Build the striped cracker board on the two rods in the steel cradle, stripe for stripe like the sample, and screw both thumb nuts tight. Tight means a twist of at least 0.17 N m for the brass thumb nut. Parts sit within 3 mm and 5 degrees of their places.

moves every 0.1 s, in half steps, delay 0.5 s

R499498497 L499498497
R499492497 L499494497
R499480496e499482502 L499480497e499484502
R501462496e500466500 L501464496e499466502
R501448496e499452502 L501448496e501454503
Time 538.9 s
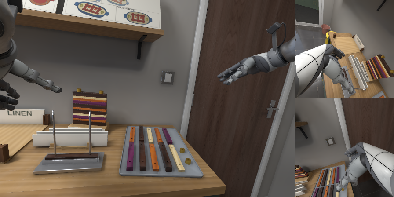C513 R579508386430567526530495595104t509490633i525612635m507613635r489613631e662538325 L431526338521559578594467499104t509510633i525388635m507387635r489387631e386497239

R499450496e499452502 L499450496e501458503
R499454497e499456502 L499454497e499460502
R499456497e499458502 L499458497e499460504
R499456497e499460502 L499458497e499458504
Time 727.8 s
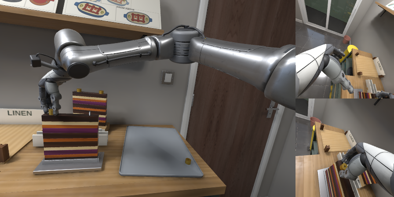C513 R425546364502600501407501537030t515528634i524574636m506574635r489575631e535484371 L410508289488559580586467537104t509510633i525388635m507387635r489387631e409478180

R504502504497396497500t501506500i500493500m500495500r500495500
R503498497497414500500i500493500m500495500r500495500
R502498491497454500500t501505500i500498499m500495500r500495500
R505498497499512499500t500501500i500497499m500498500r500495500
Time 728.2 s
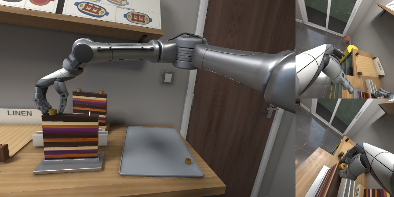C513 R424546364500600502405500470030t515528634i524573636m506574635r489575631e536493374 L410508289488559580586467538104t509510633i525388635m507387635r489387631e409478181

R506498500500568497500t501511497i500493498m500499499r500494500
R507498501499600499500t502519493i499488496m500497498r500495500
R505498497499606501500t502522492i498487496m500496498
R503498494500602503500t501518494m500497499
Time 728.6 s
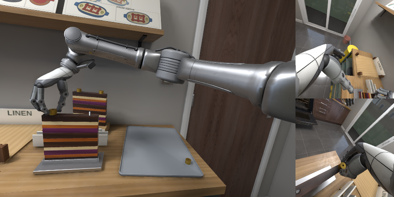C513 R424546365499600501435500424020t515532635i525568636m506568635r489569632e524502368 L410508289488559580586466538104t509510633i525388635m507387635r489387631e409478181

R501498493500600503500t501517495i498486496r500499500e510490504
R500498494500602503500t501517495
R498498496501608501500t501516495i498487496
R497498497501612501500t501515495i498489496m500501500
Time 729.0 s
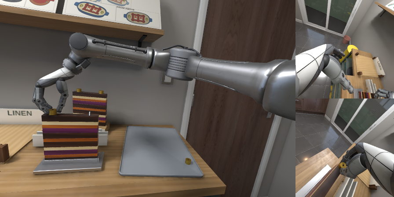C513 R425546365501600500404501473014t516536634i525568636m506565634r489563632e536496374 L411508289488559580587467537104t509510633i525388635m507387635r489387631e409478180

R497498497501616501500t501514496i498491497
R496498496503616500500t501512496e409492440
R496500496503616497500t501512496e399482424
R497498497503618497500t501510497i499493498
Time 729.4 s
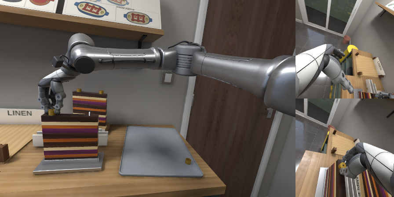C513 R425546364501600499410501544014t516535634i525566636m506564634r489562632e536494374 L410508289488559580586467538104t509510633i525388635m507387635r489387631e409478181

R500498497503618497500t500504499i500497499e398496404
R500500497503612497500t500500501i500501500e403484389
R501498496501574499500t500499500m500501500r500501500e431480415
R501496496503526500500i500501500m500501500r500502500
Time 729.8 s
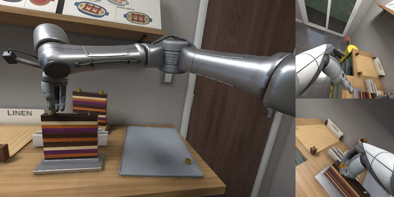C513 R425546364500600499472501596015t516534634i525567636m506566634r489562632e520491363 L410508289488559580586467538104t509510633i525388635m507387635r489387631e409478181

R503496500501466501500t500499500i500501500
R504496501500416500500t500497500i500503500m500501499r500503500
R507496501500392500500t499494500i500507500m500505500r500507500
R506498500499386501500i500505500m500507501r500510500
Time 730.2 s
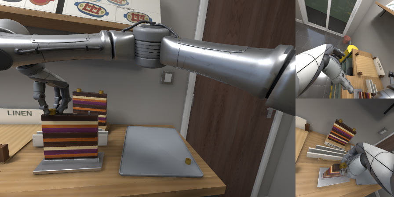C513 R424546364500600499542501591019t516533635i525568636m506568634r489562632e503488346 L410508289488559580586467538104t509510633i525388635m507387635r489387631e409478181

R504498498499384501500r500509500
R504498501499384501500m500501501
R504498501497384503500e583516558
R506498503497386503500
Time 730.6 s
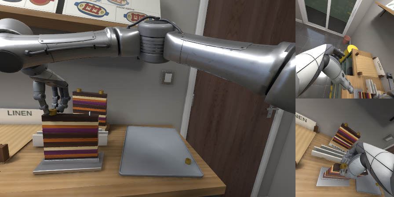C513 R424546364501600500497500600024t515531634i525571636m506571634r489566631e513485355 L410508289488559580586467537104t509510633i525388635m507387635r489387631e409478181

R506496503497392503500
R503496503496398502500
R502496504496402502500
R500496503497404503500
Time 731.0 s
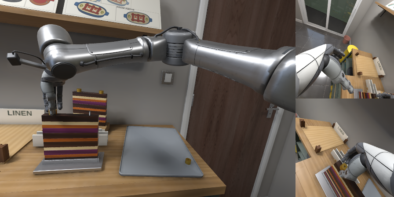C513 R424546364501600501424500565031t515527634i525574636m506575635r489575632e531486369 L410508289488559580586466537104t509510633i525388635m507387635r489387631e409478180

R500496503497404503500t500502500i500496500m500498500r500497500e461568492
R501498501497398500500t501505500i500493500m500495500r500494500
R503502500496400499500m500495500
R501500496496434499500t501504500i500494500m500495500r500494500
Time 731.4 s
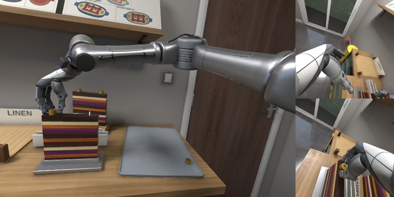C513 R425546364501600501400501496031t515527634i525574636m506575635r489575632e538490374 L410508289488559580586467538104t509510633i525388635m507387635r489387631e409478180

R503500494499480499500t501504500i500498499m500495500
R506496500501542499500t500500499i500497499m500499500r500496500
R508498500501588499500t501512497i499492498m500498499r500495500e570472538
R507498498499604501500t502521493i498487496m500496498
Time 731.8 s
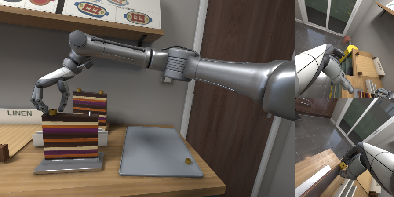C513 R425546365499600501421500438024t515530634i525569636m506571635r489571632e532499372 L410508289488559580586467538104t509510633i525388635m507387635r489387631e409478180

R504498496497600503500t502525491i498484494m500494497
R503498494499598501500t502522492m500496498
R500498494500600500500t502521493m500496499r500498500e500492497
R498498496501604501500t501519494i497485495m500497499
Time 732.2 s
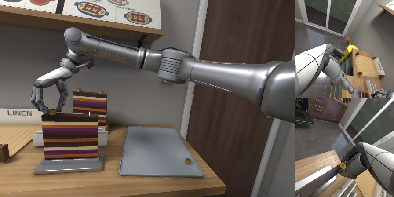C513 R424546365501600502415502447018t516533634i525567636m506567635r489565632e532499372 L410508289488559580586467537104t509510633i525388635m507387635r489387631e409478181

R498498496501610501500t501518494i497486495
R497498497501614501500t501516495i497488497m500499500
R496498496501616501500t501514496i498489497e415492448
R496498496503616500500t501513496i498490497m500499500e406486435
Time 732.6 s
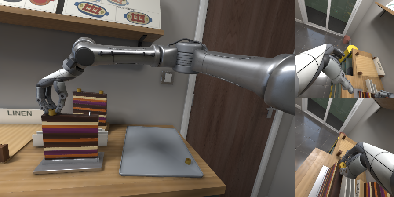C513 R425546364501600500400501507014t516535633i526566636m506565634r489562632e538492374 L410508289488559580586467538104t509510633i525388635m507387635r489387631e409478180

R497500497503616497500t500511497m500500499e399486421
R497500497503618497500t500507498i499494498m500500499
R500500497503618497500t500501500i500499500m500500501e398494395
R501500496503600497500t500500499i500501500m500500501r500501500e412482395
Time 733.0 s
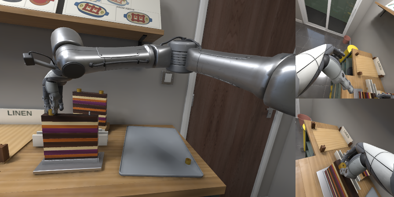C513 R425546364500600499434501575014t516535634i526566636m506564634r489560632e531492371 L411508289488559580586467538104t509510633i525388635m507387635r489387631e409478181

R501496496501556499500t500499500i500501500m500501500
Ri500501500r500502500
Rt500499500i500501500m500499499r500502500
Rt499496500i500504500m500501499r500505500
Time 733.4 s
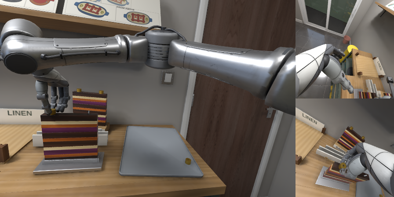C513 R424546364500600499521501598016t516534634i526566636m506565634r489560632e508489352 L410508289488559580586467538104t509510633i525388635m507387635r489387631e409478181

Rt499494500i500508499m500506499r500509500
R501498499501468501500i499506499m500507499r500509500
R503498500501424501500t500498500m500505500r500509500e553476555
R509498502500394500500m500501501
